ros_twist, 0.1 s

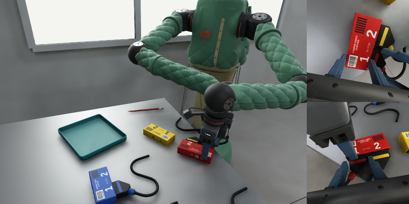R 892 231 35, 79 -1 -62, 0 -100 1, 50. L 949 241 35, -3 -5 -100, -100 -2 3, 54. Camera 1555 357 524, -78 -43 -46, -49 87 2

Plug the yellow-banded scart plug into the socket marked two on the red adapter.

right_twist: {linear: {x: 0.003, y: 0.003, z: -0.003}, angular: {x: 0.00, y: 0.02, z: -0.03}}
right_gripper: {position: 0.010}
left_twist: {linear: {x: 0.000, y: -0.001, z: 0.000}, angular: {x: 0.00, y: 0.00, z: 0.00}}
left_gripper: {position: 0.045}
